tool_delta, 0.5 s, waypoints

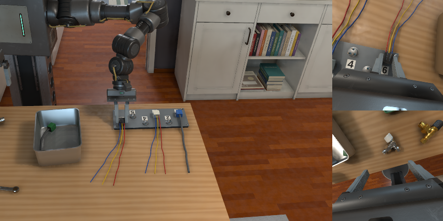R -569 733 1110, 0 100 0, -100 0 -6, 110. L -104 881 1123, 6 87 -48, -99 -1 -14, 25. Camera 913, 5 59 81, 100 -8 0

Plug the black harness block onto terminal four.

R496501498500500500500 L524461456501502500475
